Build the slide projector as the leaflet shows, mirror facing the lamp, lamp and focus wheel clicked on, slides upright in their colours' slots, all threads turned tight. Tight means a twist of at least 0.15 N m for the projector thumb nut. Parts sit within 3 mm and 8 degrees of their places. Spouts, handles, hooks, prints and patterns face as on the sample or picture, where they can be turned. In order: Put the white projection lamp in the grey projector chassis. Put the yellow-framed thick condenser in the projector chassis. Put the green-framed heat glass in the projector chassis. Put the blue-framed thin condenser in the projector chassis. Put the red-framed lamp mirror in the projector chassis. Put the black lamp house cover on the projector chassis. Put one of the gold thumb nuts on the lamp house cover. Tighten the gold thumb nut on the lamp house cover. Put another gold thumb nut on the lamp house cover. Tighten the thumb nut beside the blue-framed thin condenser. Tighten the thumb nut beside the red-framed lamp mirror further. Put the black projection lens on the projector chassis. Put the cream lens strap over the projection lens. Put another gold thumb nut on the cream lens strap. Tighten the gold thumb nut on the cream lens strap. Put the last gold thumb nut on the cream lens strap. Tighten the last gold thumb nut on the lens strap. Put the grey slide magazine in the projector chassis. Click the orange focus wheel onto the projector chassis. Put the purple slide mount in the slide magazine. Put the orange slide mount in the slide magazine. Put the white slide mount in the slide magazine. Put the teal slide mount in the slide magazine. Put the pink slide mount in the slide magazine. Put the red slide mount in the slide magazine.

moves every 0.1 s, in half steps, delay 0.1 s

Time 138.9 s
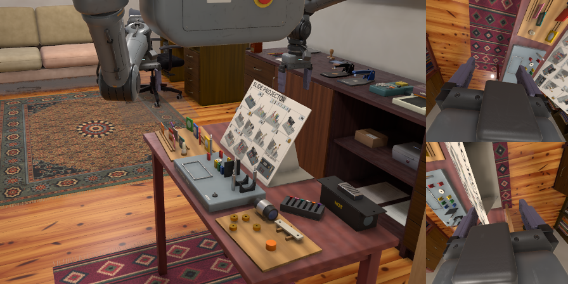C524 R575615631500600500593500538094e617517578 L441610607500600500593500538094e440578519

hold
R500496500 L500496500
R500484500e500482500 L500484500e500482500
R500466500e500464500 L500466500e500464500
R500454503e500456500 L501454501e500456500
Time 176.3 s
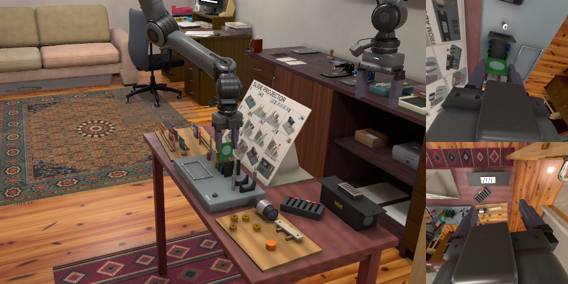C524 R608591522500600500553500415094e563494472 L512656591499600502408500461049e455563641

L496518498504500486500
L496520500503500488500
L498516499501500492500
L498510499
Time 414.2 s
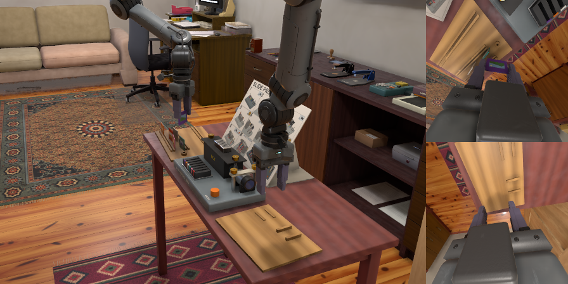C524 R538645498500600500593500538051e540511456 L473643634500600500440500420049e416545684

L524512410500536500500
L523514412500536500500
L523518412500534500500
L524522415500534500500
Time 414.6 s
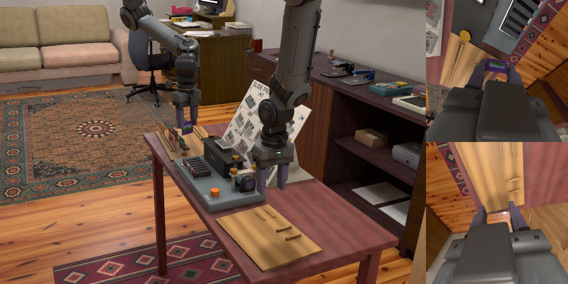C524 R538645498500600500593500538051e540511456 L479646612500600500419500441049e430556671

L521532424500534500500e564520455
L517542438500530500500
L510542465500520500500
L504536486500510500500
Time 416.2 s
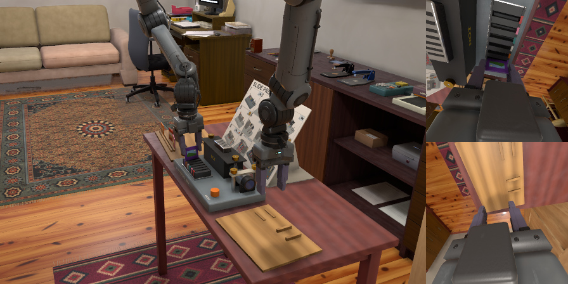C524 R538645498500600500593500538051e540511456 L482662598507600504408508461049e445558663

L500508500498500504500
L504516502497500507500
L504520502495500511500
L502520501496500509500
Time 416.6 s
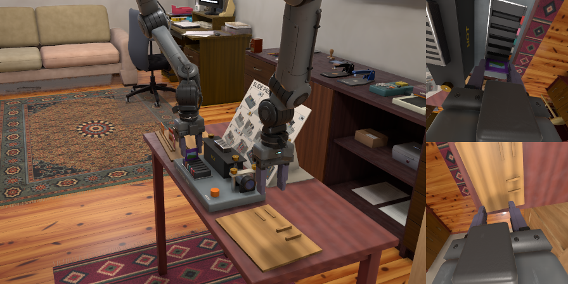C524 R538645498500600500593500538051e540511456 L482665598502600502408503461049e445559660

L502518501498500506500
hold
hold
L500502500
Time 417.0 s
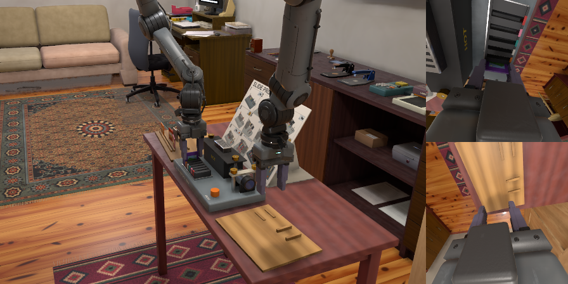C524 R538645498500600500593500538051e540511456 L482667598500600501408500461049e446560659

hold
hold
hold
L500502500500500500507
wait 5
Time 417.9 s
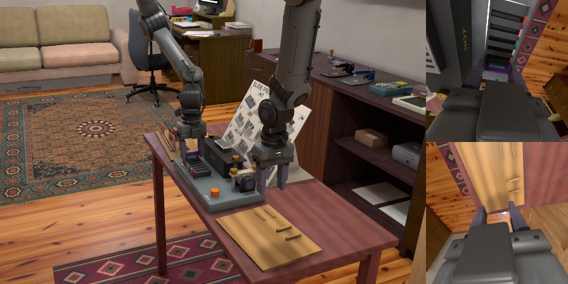C524 R538645498500600500593500538051e540511456 L482668598500600501408500461056e446560658

hold
hold
hold
L500480500
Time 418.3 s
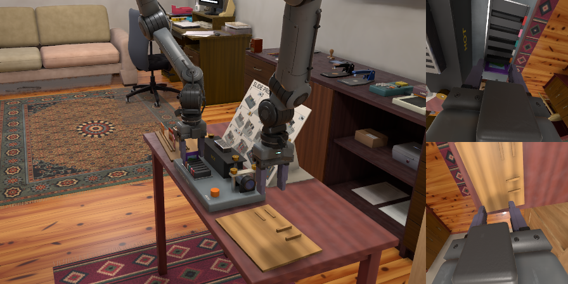C524 R538645498500600500593500538051e540511456 L482668598500600501408500461056e446560658

L499456502500498500500
L496434509500490500500
L492420518499482502500e457492530
L484426539500474500500
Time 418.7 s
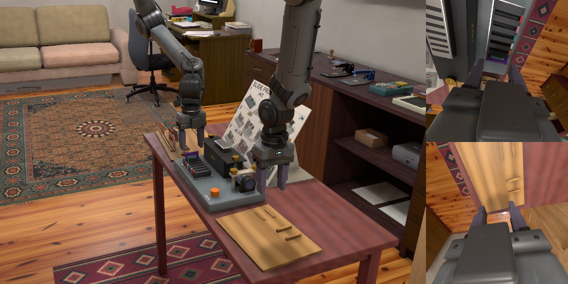C524 R538645498500600500593500538051e540510456 L481654600500600500411500455056e440559664

L478440558500468500500
L470460572499464502500
L470478578500464500500
L468492582500464500500
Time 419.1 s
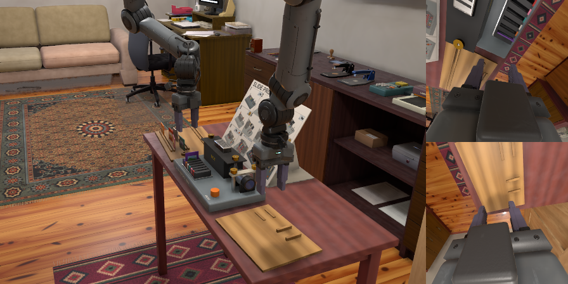C524 R538645498500600500593500538051e540511456 L476645615500600500425500433056e425554673

L467500584500464500500
L467508584500464500500
L468512582500464500500
L468516582500466500500e464462535
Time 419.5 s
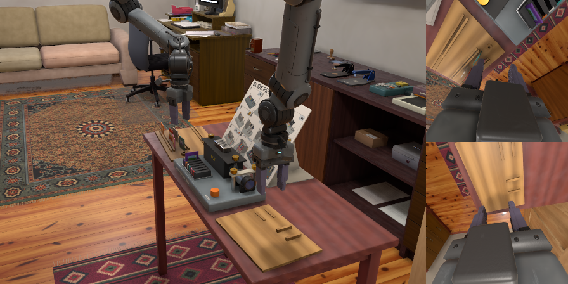C524 R538645498500600500593500538051e540511456 L469645631500600500444500417056e416548680

L468520582500466500500
L469522580500464500500
R500500500 L467524579500464500500
L469524580500466500500
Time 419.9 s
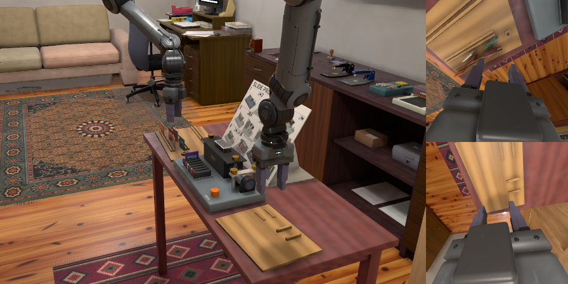C524 R538645498500600500593500538051e540511456 L463650649500600500468499405056e408540686

L470526578500466500500
L470526578500464500500
L470526578500464500500
L469526580500466500500
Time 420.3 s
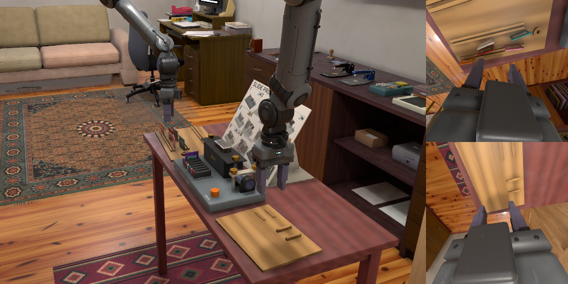C524 R538645498500600500593500538051e540511456 L455656669500600499498499400056e402534689

L470526578500466500500
L471526575500466500500
L474528569500468500500
L482528549500476500500e508506497
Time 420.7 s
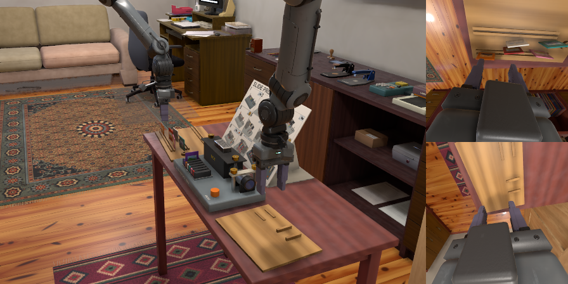C524 R538645498500600500593500538051e540511456 L449662686500600499524499403056e401533689

L489526526500484500500e510510496
L496516509503492499500
hold
L498500499500500500500
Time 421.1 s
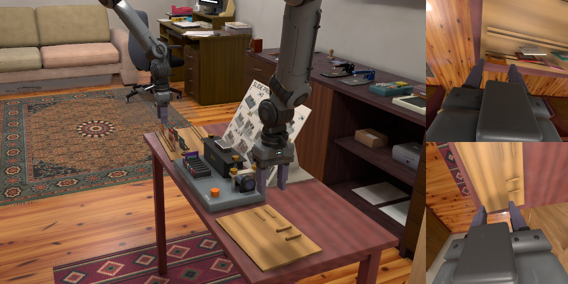C524 R538645498500600500593500538051e540511456 L447666689500600500531500405056e402535688

hold
hold
L503518499
L504538500
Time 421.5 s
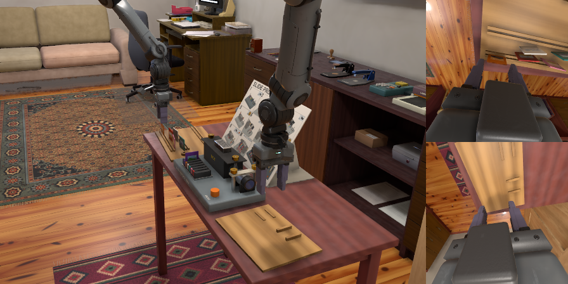C524 R538645498500600500593500538051e540511456 L447666689500600500531500405056e402535688

L505542498502500501500
L503536499
L500520500
hold
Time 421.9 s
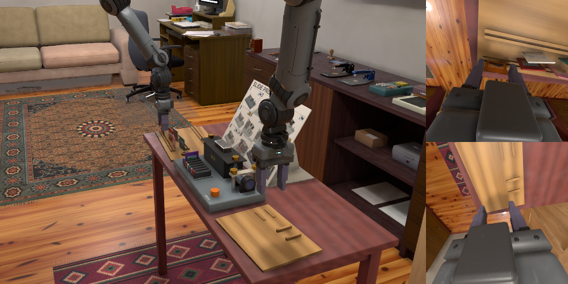C524 R538645498500600500593500538051e540511456 L448675689500600500531500405056e407541684

hold
L500500500500500500497
hold
hold
hold
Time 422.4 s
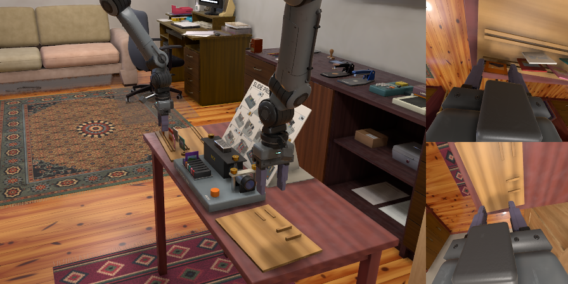C524 R538645498500600500593500538051e540511456 L448675689500600500531500405056e407541684

L500500500500500500497
hold
L500500500500500500497
hold
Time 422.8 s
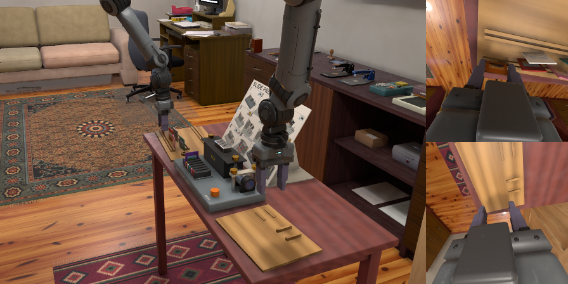C524 R538645498500600500593500538051e540511456 L448675689500600500531500405049e407541684

L500500500500500500497
L500500500500500500497
hold
L500500500500500500497
hold
L500496500
L500480500
L501458498500504500500
L504436491500512500500
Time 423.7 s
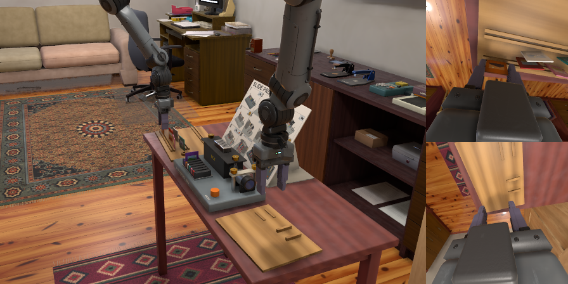C524 R538645498500600500593500538051e540511456 L448670689500600501530501405049e404538686

L509420478500522500500
L515420459500530500500
L523430440499534502500
L529446425499536502500
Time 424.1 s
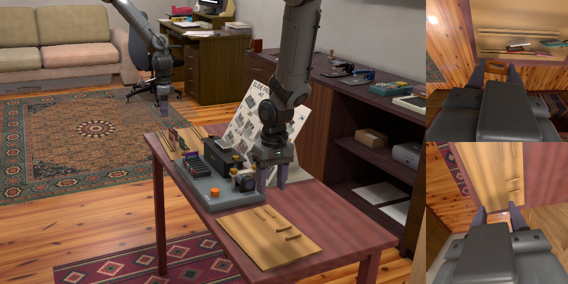C524 R538645498500600500593500538051e540511456 L450655682500600501513501401049e400530691

L534456419500536500500
L533468414498536499500e518512499
L533476410497536501500
L536482409500536500500
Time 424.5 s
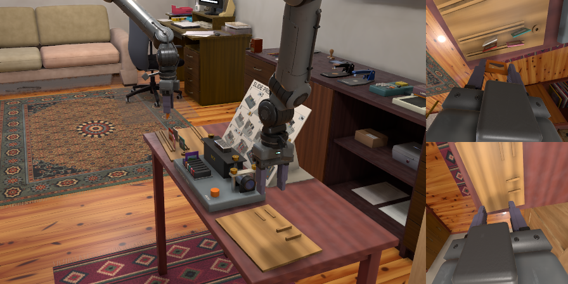C524 R538645498500600500593500538051e540511456 L458646662500600500482500402049e403531691

L536486409500536500500
L535492411500534500500
L538494409500534500500
L535498406499536502500
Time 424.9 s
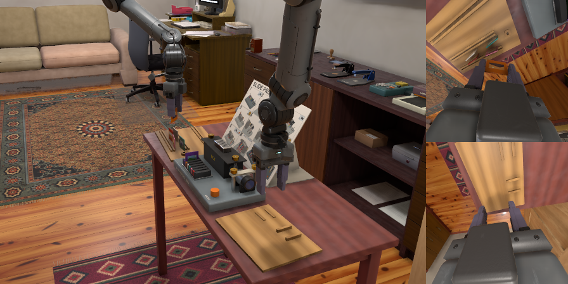C524 R538645498500600500593500538051e540511456 L465644644500600501459501409049e408538687

L536498409500536500500e554548464
L536500409500536500500e557546461
L533502410500536500500
L534504408500536500500
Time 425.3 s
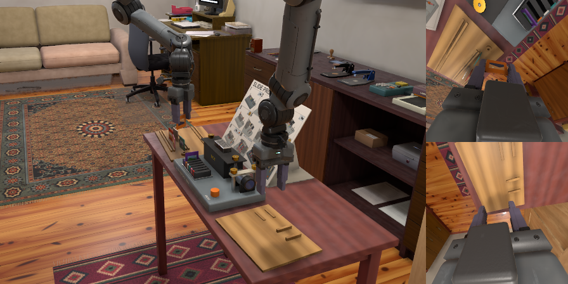C524 R538645498500600500593500538051e540511456 L473643624500600501436500423049e419549679

L536506409502534501500
L537514411500534500500
L534522412500536500500
L526538426500534500500
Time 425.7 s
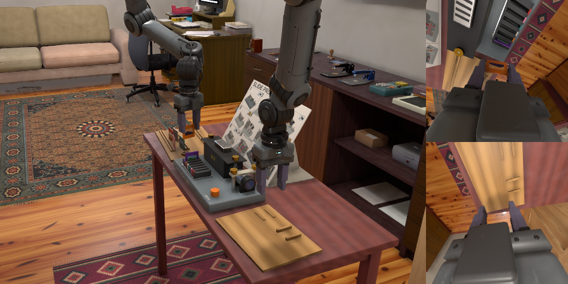C524 R538645498500600500593500538051e540511456 L482647602500600501416501446049e435559663

L522550442500530500500
L512550470500520500500
L505540489500510500500
L500522500500504500500
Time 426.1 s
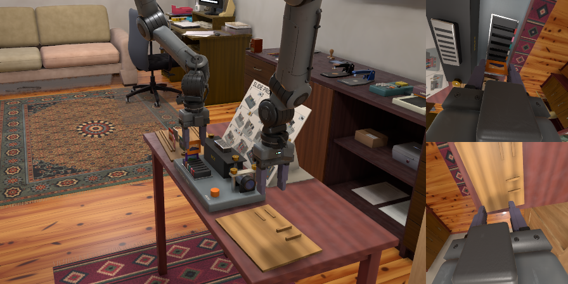C524 R538645498500600500593500538051e540511456 L485657593500600502408501461049e446561657

Le509496504
hold
hold
L498510499501500492500
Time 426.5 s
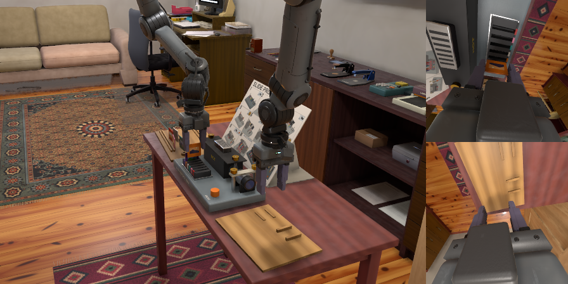C524 R538645498500600500593500538051e540511456 L485658594500600502408501461049e447560658

L496520498504500486500
L494520500503500488500
L498516499501500492500
L498510499502500496500
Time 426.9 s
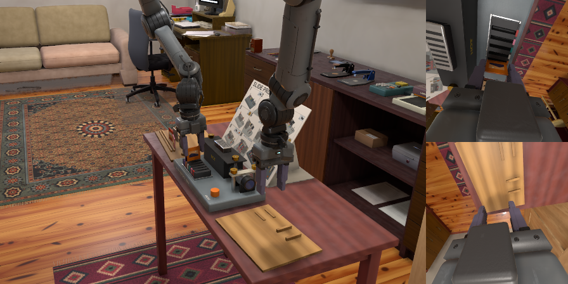C524 R538645498500600500593500538051e540511456 L484662593509600504408509462049e449559659

L494504498
L496504498499500502500
L500508500498500504500
L502516501496500509500
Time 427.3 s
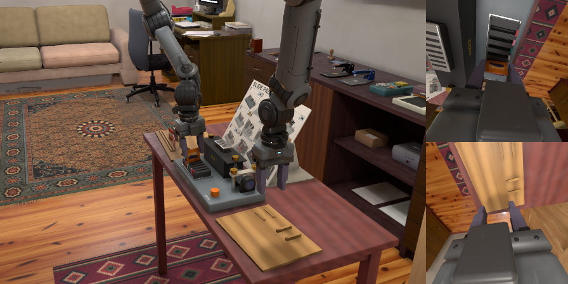C524 R538645498500600500593500538051e540511456 L484663593508600504408509461049e449559659

L504520500495500511500
L502520501496500509500
L502518501498500506500
hold
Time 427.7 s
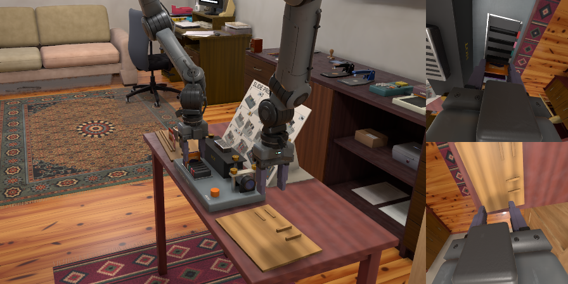C524 R538645498500600500593500538051e540511456 L484667593501600501408501461049e450560655

hold
L500502500
hold
hold
L500500500
L500500500500500500507
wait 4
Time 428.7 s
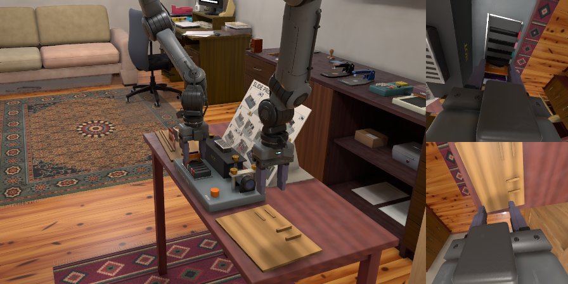C524 R538645498500600500593500538051e540511456 L484667593501600501408501461049e450560655

hold
hold
hold
hold
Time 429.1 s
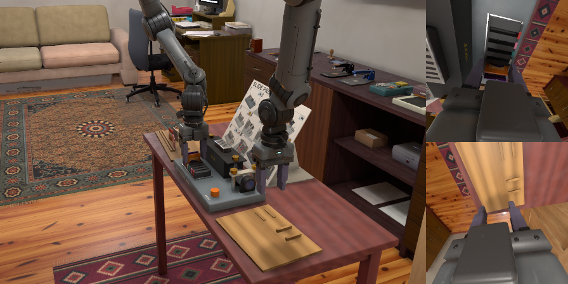C524 R538645498500600500593500538051e540511456 L484667593501600501408501461056e450560655

L499480502
L499456502500498500500
L497436507500490500500
L494426515500480500500
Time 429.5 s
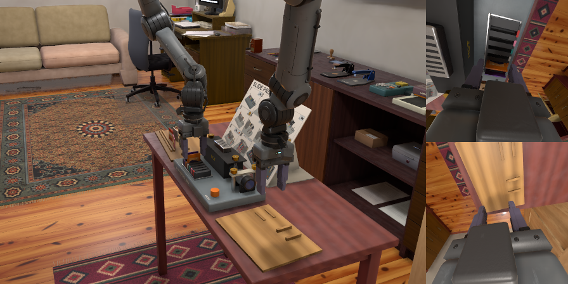C524 R538645498500600500593500538051e540511456 L484661594501600501408501460056e446560659

L491432531500472500500
L490448546500466500500e448496526
L485464557500464500500e448490531
L484478565499464502500e448486532
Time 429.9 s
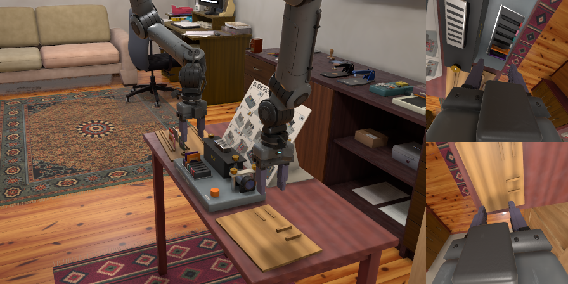C524 R538645498500600500593500538051e540511456 L482647601501600500419501441056e434559665

L481490568499464502500
L481496566500464500500
L481502566500464500500
L481508568500464500500
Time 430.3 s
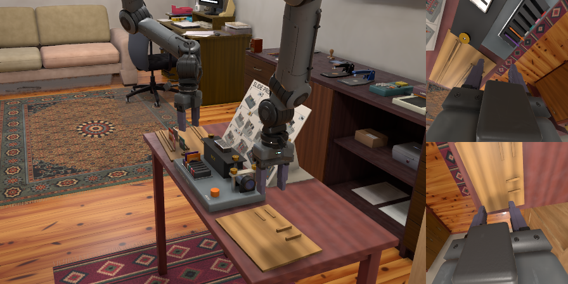C524 R538645498500600500593500538051e540511456 L478645616500600500439500421056e423554672

L482512568500464500500
L483514567500464500500
L484516565500464500500
L482518564500464500500
